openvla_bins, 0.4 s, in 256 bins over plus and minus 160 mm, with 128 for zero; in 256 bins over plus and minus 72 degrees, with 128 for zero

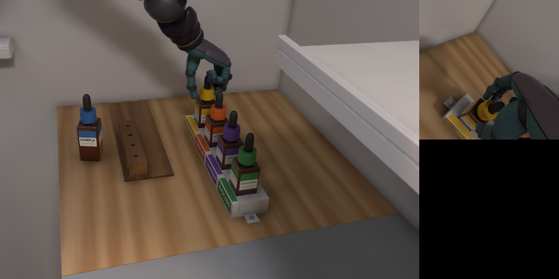R -10 -109 957, -8 85 52, 84 -22 49, 39, tips 15 20 124, 24 74 125, 7 74 125, -10 40 66, -22 39 59. Base. Camera 534, 7 -84 -53

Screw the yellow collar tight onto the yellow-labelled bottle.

129 127 128 131 80 97 103 128 128 128 128 128 128 128 128 128 128 128 128 128 128 128 128 128 128
